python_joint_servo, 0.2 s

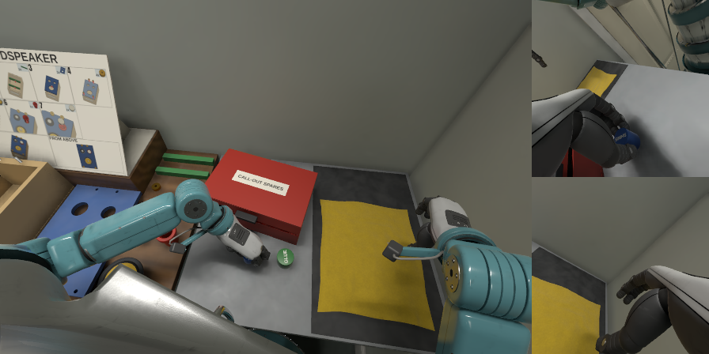R joints 7 1 -19 136 -19 -88 17, 441 -164 183, 24 -2 -97, 97 -10 24, 65, tips 15 7 124, 21 87 126, 4 87 125. L joints 4 40 -29 120 59 -68 -54, 303 151 30, 7 0 -100, -2 100 0, 21, tips 15 -27 125, 22 -64 126, 4 -64 126. Torso joints 310. Base. Head 24 53. Camera 135 30 618, 56 24 -79, 40 -92 0
right.servo_j([0.121, 0.012, -0.331, 2.382, -0.325, -1.542, 0.305])
right.gripper.move(0.065)
right.move_thumb(0.015, 0.007, 0.124)
right.move_index(0.021, 0.087, 0.126)
right.move_middle(0.004, 0.087, 0.125)
left.servo_j([0.077, 0.694, -0.505, 2.094, 1.031, -1.188, -0.948])
left.gripper.move(0.021)
left.move_thumb(0.015, -0.027, 0.125)
left.move_index(0.022, -0.064, 0.126)
left.move_middle(0.004, -0.064, 0.126)
torso.move(0.310)
base.move(0.000, 0.000, 0.000)
head.move(0.413, 0.919)

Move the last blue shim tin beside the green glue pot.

left.gripper.move(0.023)
left.move_thumb(0.015, -0.027, 0.124)
left.move_index(0.021, -0.065, 0.126)
left.move_middle(0.004, -0.065, 0.125)
head.move(0.411, 0.919)
